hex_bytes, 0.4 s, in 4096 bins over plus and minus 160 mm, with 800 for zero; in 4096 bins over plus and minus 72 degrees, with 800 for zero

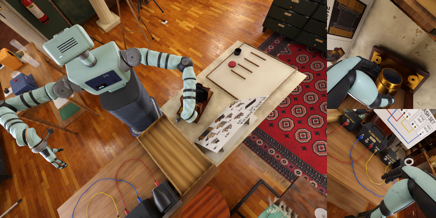R -710 717 85, 0 100 0, 51 0 -86, 81, tips 13 -10 103, 18 89 104, 3 90 105. L -19 934 395, -34 58 74, -63 -72 28, 36, tips 10 -14 104, 21 -62 105, 6 -64 105. Base. Camera 1037, -18 89 41, 98 20 0

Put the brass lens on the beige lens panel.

80080080080080080000080080080080080080080080080080A7E88115F47D2909BAE800800800800800800800800800800800800
